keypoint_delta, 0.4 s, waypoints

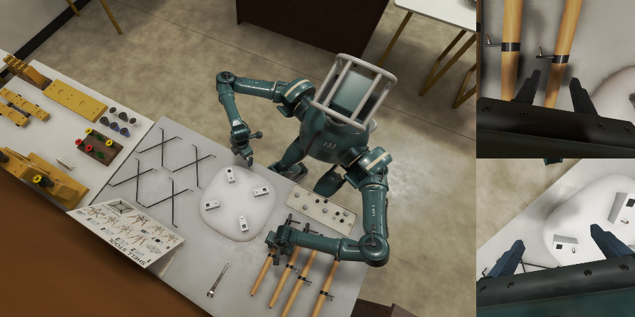R -45 1099 500, 0 100 0, 59 0 -81, 110. L 97 1223 94, -8 98 -16, -86 1 50, 50. Base. Camera 2003, -5 91 40, 100 6 0

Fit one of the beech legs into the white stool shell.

L493546495500499500500499500
